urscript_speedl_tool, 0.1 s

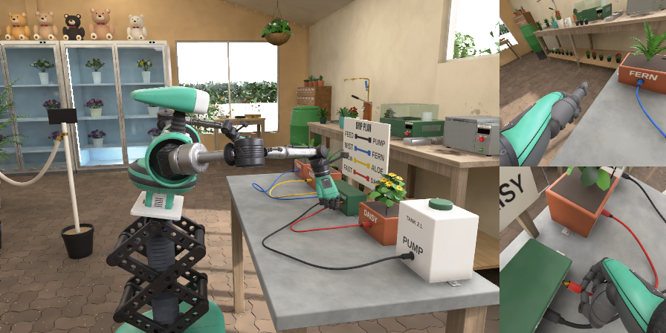R 312 442 1291, 16 88 45, 16 43 -89, 0, tips 12 38 107, 19 53 110, 7 46 62, -10 44 56, -22 42 50. L -3 353 1923, 34 93 -17, -44 0 -90, 0, tips 65 -96 80, 22 -56 84, 5 -57 88, -12 -53 84, -29 -50 73. Base. Camera 1324, 0 21 98, 100 2 0

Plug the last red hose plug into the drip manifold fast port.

speedl(in_tool([0.000, 0.000, 0.000, 0.00, 0.00, 0.00]), a=5) # right
rq_move(255) # right
set_thumb([0.000, 0.000, 0.000]) # right
set_index([0.000, 0.000, 0.000]) # right
set_middle([0.000, 0.000, 0.000]) # right
set_ring([0.000, 0.000, 0.000]) # right
set_little([0.000, 0.000, 0.000]) # right
speedl(in_tool([0.000, 0.000, 0.000, 0.00, 0.00, 0.00]), a=5) # left
rq_move(255) # left
set_thumb([0.000, 0.000, 0.000]) # left
set_index([0.000, 0.000, 0.000]) # left
set_middle([0.000, 0.000, 0.000]) # left
set_ring([0.000, 0.000, 0.000]) # left
set_little([0.000, 0.000, 0.000]) # left
set_base([0.000, 0.000, 0.00])
